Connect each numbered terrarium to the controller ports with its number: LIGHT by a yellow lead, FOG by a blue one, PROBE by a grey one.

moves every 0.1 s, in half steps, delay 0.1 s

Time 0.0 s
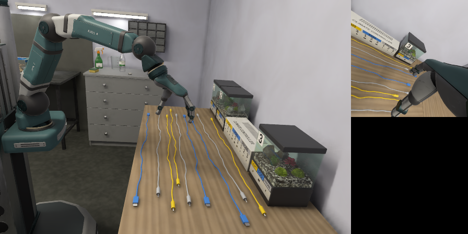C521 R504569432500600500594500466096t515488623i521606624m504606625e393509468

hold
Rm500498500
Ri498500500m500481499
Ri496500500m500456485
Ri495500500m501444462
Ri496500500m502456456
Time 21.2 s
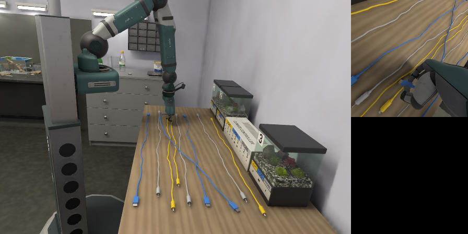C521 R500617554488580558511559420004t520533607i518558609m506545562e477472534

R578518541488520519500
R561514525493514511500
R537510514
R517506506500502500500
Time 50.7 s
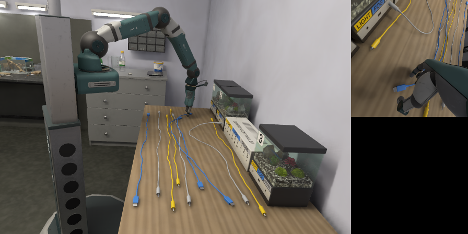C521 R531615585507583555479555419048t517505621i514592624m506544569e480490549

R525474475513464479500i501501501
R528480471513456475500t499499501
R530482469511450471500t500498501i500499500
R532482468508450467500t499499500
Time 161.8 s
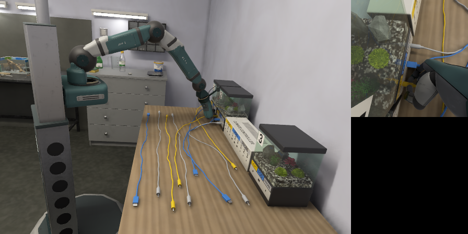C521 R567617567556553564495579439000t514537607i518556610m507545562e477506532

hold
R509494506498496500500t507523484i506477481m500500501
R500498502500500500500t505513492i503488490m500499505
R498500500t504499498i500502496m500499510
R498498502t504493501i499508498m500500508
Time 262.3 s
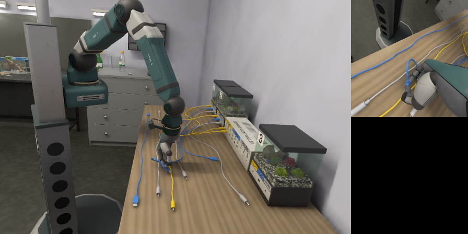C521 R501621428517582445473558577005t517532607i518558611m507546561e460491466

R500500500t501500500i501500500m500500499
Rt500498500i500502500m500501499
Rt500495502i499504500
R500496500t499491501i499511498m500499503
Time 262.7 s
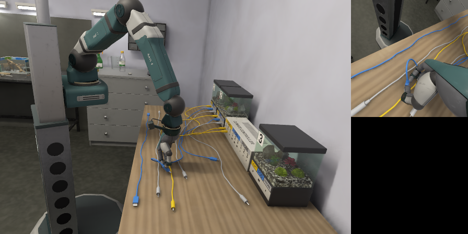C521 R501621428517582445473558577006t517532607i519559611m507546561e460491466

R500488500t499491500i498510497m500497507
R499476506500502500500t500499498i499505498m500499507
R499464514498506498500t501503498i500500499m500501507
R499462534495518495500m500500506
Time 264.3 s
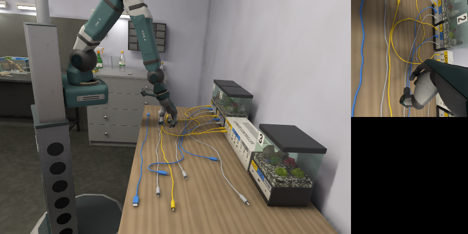C521 R499606491497588452576533555013t517527607i517566607m507544574e448468500

R508500614540542474500
R508500612544540477500
R507500608545538479500
R506502606549534482500
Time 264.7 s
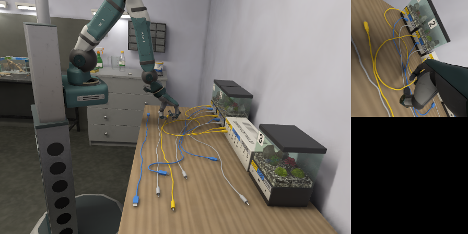C521 R501606515503598480594504534013t517527607i517566607m507544574e449468509

R502506603552534485500
R499512600554532487500
R491522598556528490500
R483528595557526492500
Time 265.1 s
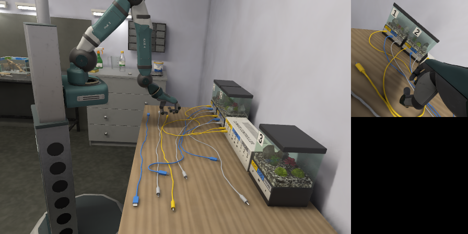C521 R501608537513598516599486508013t517527607i517566607m507544574e454472518

R472530590559522494500
R465530584560520497500
R462530578557516500500
R467526565549512502500
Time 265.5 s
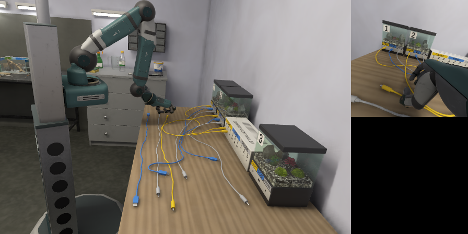C521 R495613557521583552598485485013t517527607i517566607m507544574e464486532

R478518544534506503500
R488510526520504502500
hold
R499500504
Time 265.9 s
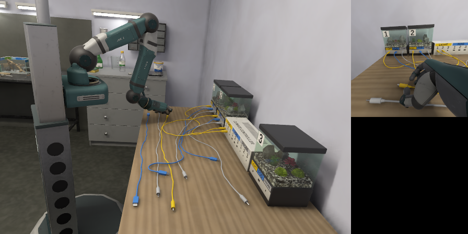C521 R491616565522570568597491478013t517527607i517566607m507544574e468498542

R500500502500500500500
hold
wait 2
R513508507
R528514514
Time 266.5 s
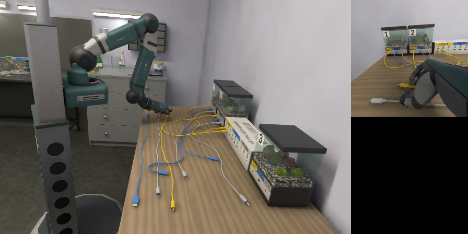C521 R491616566522570568597491478013t517527607i517566607m507544574e468498542

R531520515
R524522511
R513524507
R505524503
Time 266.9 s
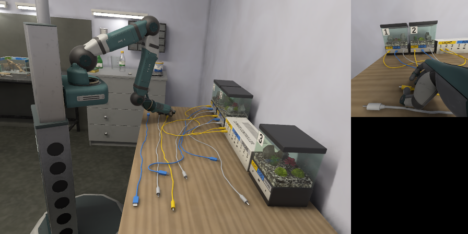C521 R497620569522570568597491478013t517527607i517566607m507544574e469501543

R502518500
R500512498
R498508498
hold
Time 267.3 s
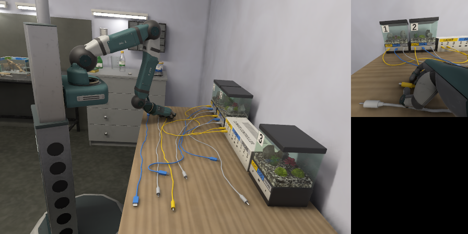C521 R497624569522570568597491478013t518527607i517566607m507544574e471505544

hold
Rt498500500
hold
Rt498500500m499500501
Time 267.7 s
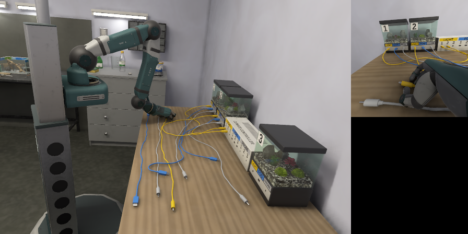C521 R497624569521570568597491478012t518528606i517566607m507544574e471506544

hold
Rt498500500
hold
Rt498504500i500496500
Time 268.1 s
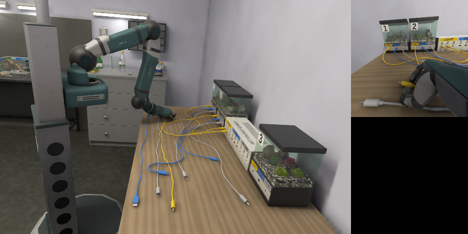C521 R497624569521570568597492478012t518528606i517566607m506543574e471505544

Rt499505500
Ri500495500
Ri500495500
R502502500i500495500
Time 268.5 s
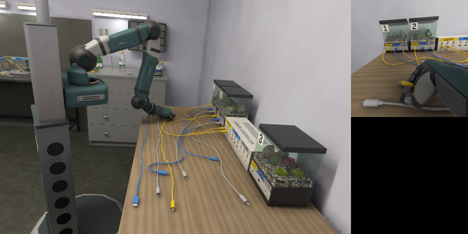C521 R497625569521570568597491478007t518531607i518563608m506543574e471506544

Ri501495500
Rt500497500i501495500
Ri501495500
Ri500495500
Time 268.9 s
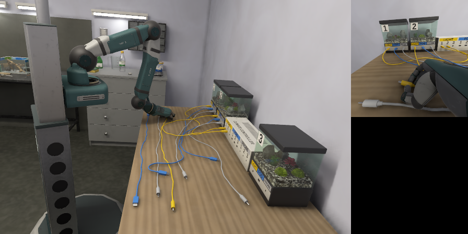C521 R497625569522570568597491478003t518532606i519558608m506543574e471506544

Rt500508497i501493496m501500499
Rt501518491i503486489m501500497
Rt503526485i505480483
Rt502522487i504482487m500500497
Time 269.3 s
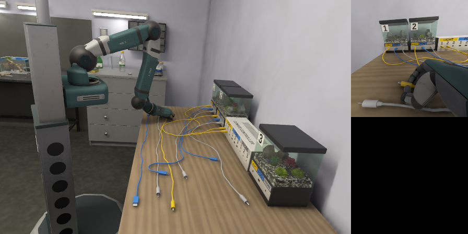C521 R497625569522570568597491478001t518533606i519555607m506543573e471506544

Rt501518490i503484490m500500497
Rt501514492i503487492m500500497
Rt500513493i502488493m500500497
Ri502488492m500500497
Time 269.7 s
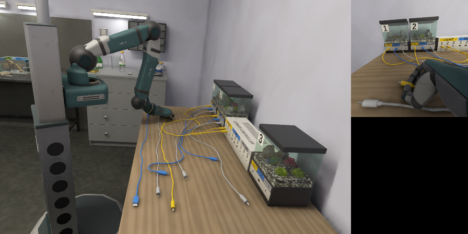C521 R497625569522570568597491478000t519534607i519555608m507543569e471506544

R500500500t500512493i502489493m500500497
R500494500m500500497
R500486500m500500497
R508474493502504502500
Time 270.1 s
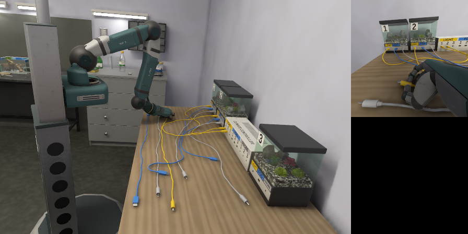C521 R498624569522570568597491478000t518534607i521555608m507543566e471505544

R516462483505510507500
R532452466507518514500t502512493m500501499
R548446449508526518500
R561444438510532521500
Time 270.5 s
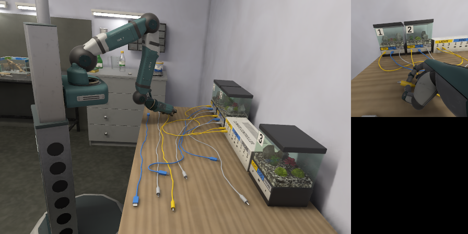C521 R501617565523569569596497471000t517534607i522555608m507544563e468496539

R566446431511536523500
R572454426513538523500t503514492i500486491m500501500
R572464424515540524500t504517490i501484489
R575480420515540524500t504519488i501482487
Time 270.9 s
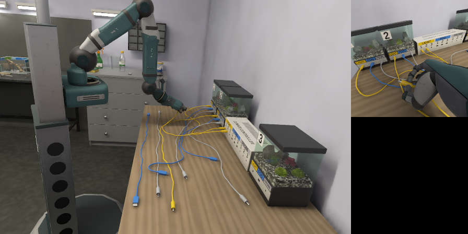C521 R515606552529567568584516448000t517534607i521555609m507544563e462481525

R578492417515540524500t504521487i504481485
R580498415515542524500t503523485i505479484
R580500413515540524500t503523484i505479482
R576508414516540522500
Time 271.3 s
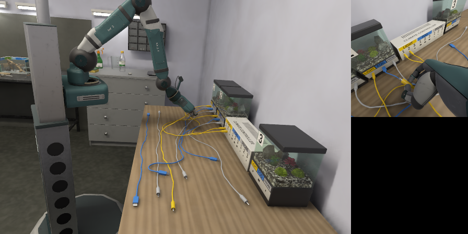C521 R532603536538565566561536429000t519535606i519555608m507545563e461478516

R574516416516540520500
R573530420514538519500
R570542421512536519500
R565548426513532517500
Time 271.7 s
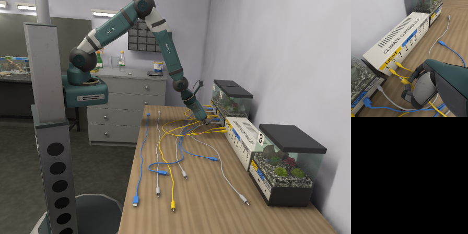C521 R549606519546564561532553421000t519536606i519555608m507545563e467484508

R560546433511530515500
R544534450508524510500
R528522467505514507500
R513510480502508502500t502521486i505479484
